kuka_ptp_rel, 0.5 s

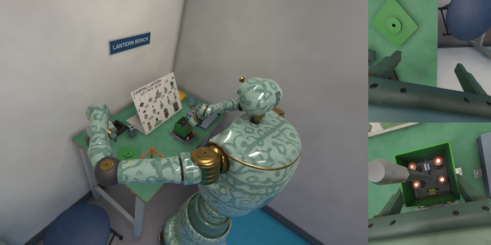R joints 68 36 -84 121 71 -100 100, 450 -97 84, 41 11 -90, 26 -96 1, 95. L joints 79 60 -71 83 116 -111 57, 522 417 146, 0 -1 -100, 0 100 -1, 110. Torso joints 324. Base. Camera -92 611 923, 46 -57 -67, -63 -75 20

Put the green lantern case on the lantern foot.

R: PTP_REL {A1 -1.96, A2 -0.29, A3 -0.62, A4 -1.79, A5 -3.22, A6 2.35, A7 -1.51}
R: GRIP(91.2)
L: PTP_REL {A1 0.03, A2 -0.12, A3 -0.01, A4 -0.15, A5 -0.01, A6 -0.04, A7 -0.01}
